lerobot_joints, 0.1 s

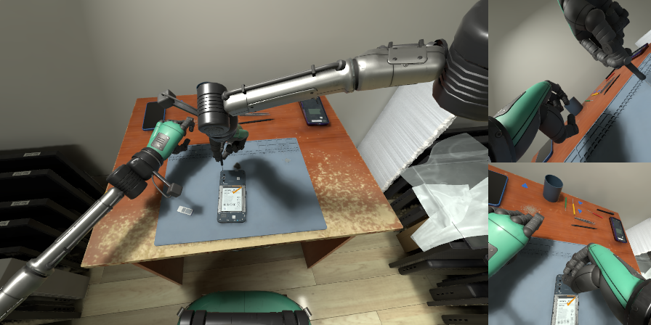R joints 107 12 -112 98 68 -72 116, 484 63 843, -13 18 -97, 92 -34 -19, 0, tips 17 38 124, 21 50 122, 4 48 119, -9 33 67, -19 34 62. L joints 10 39 -23 106 -14 -4 41, 578 161 825, 74 -24 -63, -54 37 -76, 10, tips 17 -29 107, 18 -65 108, 7 -44 74, -10 -41 65, -21 -40 59. Torso joints 216. Base. Head 0 44. Camera 148 0 1257, 60 0 -80, 0 -100 0
{"right_j1.pos": 107.5, "right_j2.pos": 11.6, "right_j3.pos": -111.5, "right_j4.pos": 97.9, "right_j5.pos": 67.7, "right_j6.pos": -72.3, "right_j7.pos": 116.5, "right_grip.pos": 0, "right_thumb_x.pos": 16.7, "right_thumb_y.pos": 37.6, "right_thumb_z.pos": 123.9, "right_index_x.pos": 20.7, "right_index_y.pos": 50.3, "right_index_z.pos": 122.1, "right_middle_x.pos": 4.1, "right_middle_y.pos": 47.7, "right_middle_z.pos": 119.0, "right_ring_x.pos": -8.7, "right_ring_y.pos": 32.8, "right_ring_z.pos": 67.2, "right_little_x.pos": -19.5, "right_little_y.pos": 33.8, "right_little_z.pos": 62.2, "left_j1.pos": 9.8, "left_j2.pos": 38.6, "left_j3.pos": -22.6, "left_j4.pos": 105.8, "left_j5.pos": -13.8, "left_j6.pos": -3.7, "left_j7.pos": 41.3, "left_grip.pos": 11, "left_thumb_x.pos": 17.2, "left_thumb_y.pos": -29.0, "left_thumb_z.pos": 106.6, "left_index_x.pos": 17.7, "left_index_y.pos": -65.1, "left_index_z.pos": 107.6, "left_middle_x.pos": 6.7, "left_middle_y.pos": -43.7, "left_middle_z.pos": 73.6, "left_ring_x.pos": -9.6, "left_ring_y.pos": -40.7, "left_ring_z.pos": 65.5, "left_little_x.pos": -20.9, "left_little_y.pos": -39.6, "left_little_z.pos": 59.3, "t1.pos": 216.3, "forward.pos": 0.0, "left.pos": 0.0, "turn_left.pos": 0.0, "pan.pos": 0.1, "tilt.pos": 43.9}

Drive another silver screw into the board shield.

{"right_j1.pos": 107.6, "right_j2.pos": 12.0, "right_j3.pos": -111.1, "right_j4.pos": 97.7, "right_j5.pos": 68.3, "right_j6.pos": -72.0, "right_j7.pos": 114.7, "right_grip.pos": 0, "right_thumb_x.pos": 16.3, "right_thumb_y.pos": 44.1, "right_thumb_z.pos": 121.8, "right_index_x.pos": 20.4, "right_index_y.pos": 46.6, "right_index_z.pos": 120.8, "right_middle_x.pos": 4.5, "right_middle_y.pos": 45.9, "right_middle_z.pos": 118.2, "right_ring_x.pos": -8.8, "right_ring_y.pos": 32.0, "right_ring_z.pos": 67.8, "right_little_x.pos": -19.0, "right_little_y.pos": 33.4, "right_little_z.pos": 62.5, "left_j1.pos": 9.8, "left_j2.pos": 38.6, "left_j3.pos": -22.6, "left_j4.pos": 105.8, "left_j5.pos": -13.8, "left_j6.pos": -3.7, "left_j7.pos": 41.3, "left_grip.pos": 11, "left_thumb_x.pos": 17.2, "left_thumb_y.pos": -29.0, "left_thumb_z.pos": 106.6, "left_index_x.pos": 17.7, "left_index_y.pos": -65.1, "left_index_z.pos": 107.6, "left_middle_x.pos": 6.7, "left_middle_y.pos": -43.7, "left_middle_z.pos": 73.8, "left_ring_x.pos": -9.6, "left_ring_y.pos": -40.7, "left_ring_z.pos": 65.1, "left_little_x.pos": -20.7, "left_little_y.pos": -39.5, "left_little_z.pos": 59.3, "t1.pos": 216.3, "forward.pos": 0.0, "left.pos": 0.1, "turn_left.pos": 0.0, "pan.pos": 0.2, "tilt.pos": 43.9}
